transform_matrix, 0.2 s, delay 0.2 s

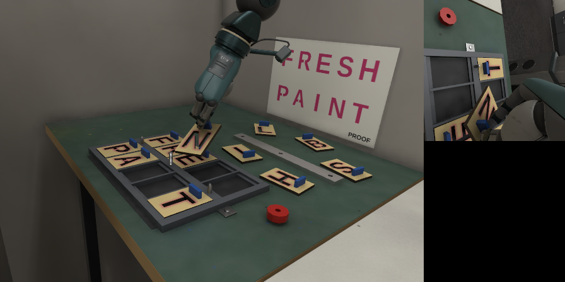R 243 -330 107, 41 29 -86, -89 32 -32, 0, tips 16 39 124, 16 56 125, 7 45 63. Base. Camera -320 -415 285, 93 11 -36, 14 -99 5
matrix: -0.182 -0.892 0.413 0.243 -0.903 0.318 0.289 -0.330 -0.389 -0.321 -0.864 0.107; gripper: 0.000; thumb: 0.016 0.039 0.124; index: 0.016 0.056 0.125; middle: 0.007 0.045 0.063
base: 0.000 0.000 0.000

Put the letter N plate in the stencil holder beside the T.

matrix: -0.642 -0.721 0.259 0.178 -0.682 0.692 0.236 -0.299 -0.349 -0.025 -0.937 0.068; thumb: 0.017 0.047 0.122; index: 0.018 0.047 0.122
